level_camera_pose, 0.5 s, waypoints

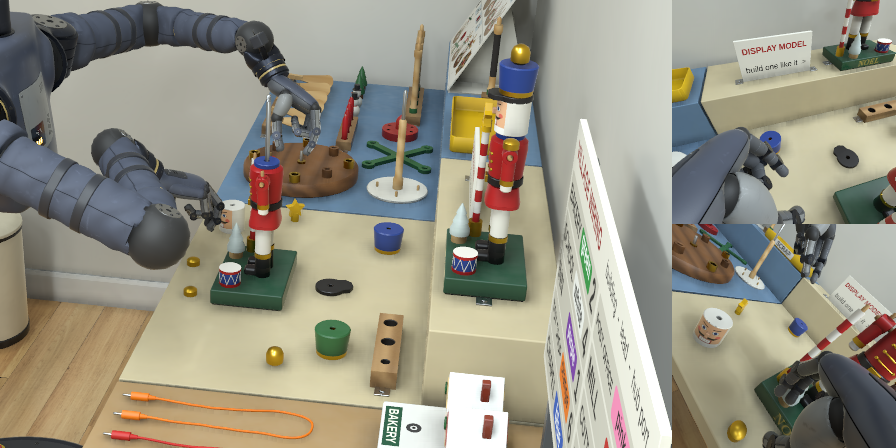R -207 870 1813, 20 98 8, 90 -22 37, 37, tips 15 21 124, 24 73 125, 6 72 125, -10 40 66, -21 39 59. L -38 761 1951, -9 85 -52, -100 -7 7, 20, tips 15 -22 124, 15 -72 126, 6 -43 74, -10 -40 66, -21 -39 59. Base. Camera 953, 2 42 90, 100 -5 0
R448717703520598508590478537037t500500500i500500500m500500500r500500500l500500500 L491690738491585448400493507020t500500500i500500500m500500500r500500500l500500500 B500500500

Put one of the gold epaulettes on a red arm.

R448724707500600500592500539037l501500501 L492703760497588452400500507020
